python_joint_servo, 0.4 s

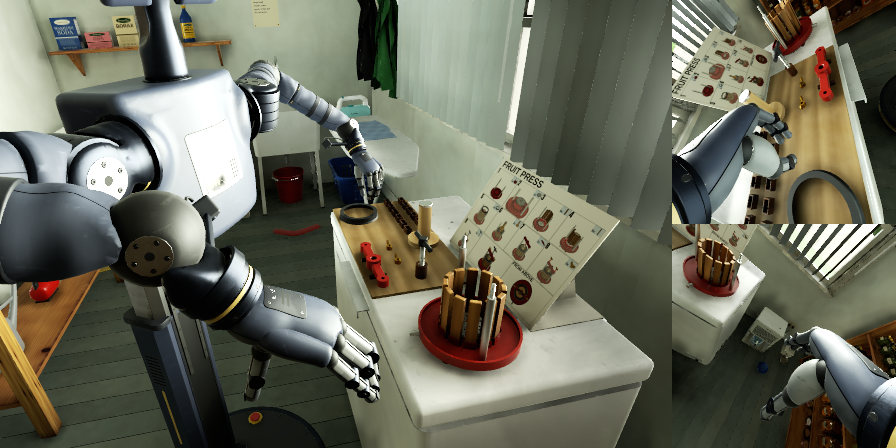R joints -2 109 -2 128 97 -39 10, 430 -311 325, 0 0 -100, 87 50 0, 96, tips 15 -12 123, 21 106 124, 4 106 125, -13 107 122, -28 104 102. L joints 79 119 -117 91 146 -47 -99, 214 597 133, 3 -2 -100, -83 55 -3, 24, tips 15 -27 124, 23 -67 126, 6 -66 125, -10 -40 66, -21 -39 59. Torso joints 838. Base. Camera 579 -576 667, -33 82 -46, 93 35 -5
right.servo_j([-0.028, 1.901, -0.041, 2.233, 1.690, -0.679, 0.172])
right.gripper.move(0.096)
right.move_thumb(0.015, -0.012, 0.123)
right.move_index(0.021, 0.106, 0.124)
right.move_middle(0.004, 0.106, 0.125)
right.move_ring(-0.013, 0.107, 0.122)
right.move_little(-0.028, 0.104, 0.102)
left.servo_j([1.385, 2.078, -2.044, 1.583, 2.556, -0.829, -1.721])
left.gripper.move(0.024)
left.move_thumb(0.015, -0.027, 0.124)
left.move_index(0.023, -0.067, 0.126)
left.move_middle(0.006, -0.066, 0.125)
left.move_ring(-0.010, -0.040, 0.066)
left.move_little(-0.021, -0.039, 0.059)
torso.move(0.838)
base.move(0.000, 0.000, 0.000)

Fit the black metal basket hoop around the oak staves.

right.servo_j([-0.031, 1.907, -0.043, 2.232, 1.693, -0.673, 0.170])
left.servo_j([1.815, 2.122, -2.334, 1.246, 2.436, -1.014, -1.803])
left.move_ring(-0.010, -0.040, 0.065)
